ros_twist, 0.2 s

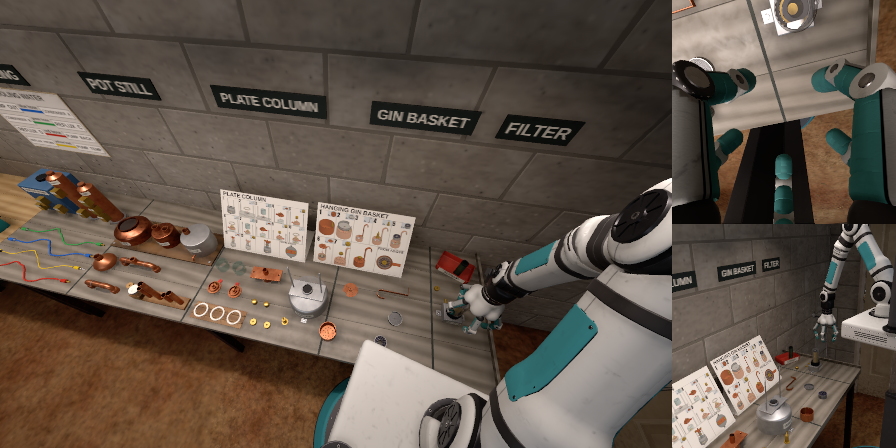R 428 -66 1011, 0 0 -100, -83 -56 0, 85, tips 0 -50 146, 48 -16 146, 30 41 146, -30 41 146, -48 -15 146. Base. Camera 11 217 1812, 57 25 -78, 41 -91 0

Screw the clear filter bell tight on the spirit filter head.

finished: true
